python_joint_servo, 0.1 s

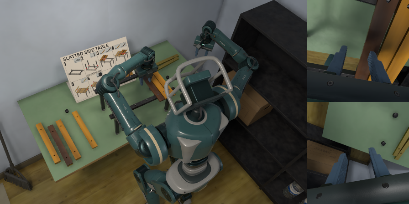R joints 83 71 -59 99 -89 114 -98, 422 -407 273, 1 0 -100, 82 58 0, 42. L joints 115 8 -106 86 -63 82 69, 439 -24 245, -1 0 -100, -4 -100 0, 42. Torso joints 368. Base. Camera -361 558 1416, 45 -37 -81, -55 -83 7
right.servo_j([1.441, 1.233, -1.027, 1.724, -1.557, 1.990, -1.704])
right.gripper.move(0.042)
left.servo_j([2.014, 0.140, -1.845, 1.494, -1.100, 1.423, 1.212])
left.gripper.move(0.042)
torso.move(0.368)
base.move(0.000, 0.000, 0.000)

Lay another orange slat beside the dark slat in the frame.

left.servo_j([2.020, 0.138, -1.840, 1.486, -1.095, 1.432, 1.208])
